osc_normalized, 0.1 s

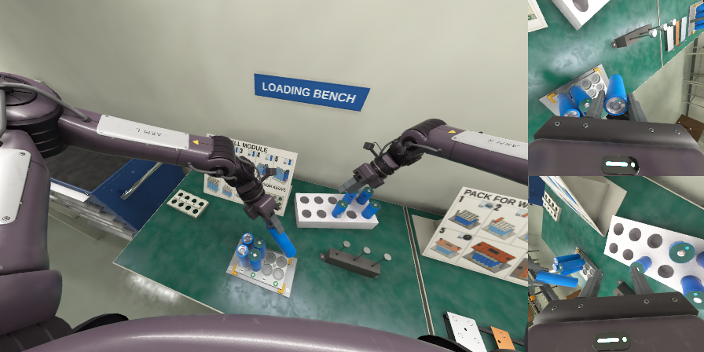R 536 -275 223, -5 53 -85, 37 -78 -51, 53. L 375 -17 235, -31 -49 -81, -60 -56 57, 39. Base. Camera 136 3 738, 66 4 -75, 5 -100 0

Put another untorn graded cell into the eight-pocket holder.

[0.079, -0.086, -0.058, -0.152, -0.022, 0.065, 0.05, -0.049, -0.023, -0.051, 0.134, -0.091, -0.083, 1.00, 0.000, 0.000, 0.000]
